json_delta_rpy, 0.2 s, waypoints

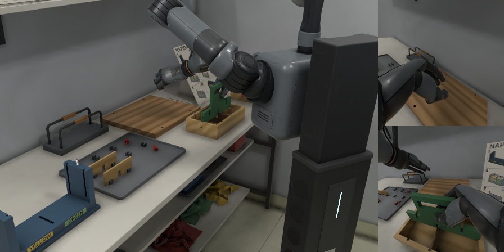R 524 27 136, -37 60 -71, 83 56 4, 6, tips 17 34 123, 24 57 125, 6 57 125, -13 56 121. L 606 242 203, 76 -6 -64, -7 -100 1, 22, tips 17 -28 124, 25 -66 125, 6 -66 125, -14 -66 121. Base. Camera -870 828 708, 82 -39 -41, -42 -91 1

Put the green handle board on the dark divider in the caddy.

{"right": {"position": {"x": 0.2, "y": -0.7, "z": -5.4}, "rotation": {"roll": 0.0, "pitch": 0.1, "yaw": 0.0}, "grip": 0.00, "thumb": {"thumb_x": 3.9, "thumb_y": 28.0, "thumb_z": -11.7}, "index": {"index_x": -1.5, "index_y": -18.2, "index_z": -8.1}, "middle": {"middle_x": 0.0, "middle_y": -5.3, "middle_z": -2.3}, "ring": {"ring_x": 0.0, "ring_y": -4.0, "ring_z": -1.7}}, "left": {"position": {"x": -0.1, "y": 0.0, "z": 0.1}, "thumb": {"thumb_x": 0.1, "thumb_y": -0.3, "thumb_z": 0.0}, "index": {"index_x": 0.4, "index_y": 0.1, "index_z": 0.0}, "ring": {"ring_x": -0.1, "ring_y": 0.7, "ring_z": 0.0}}}
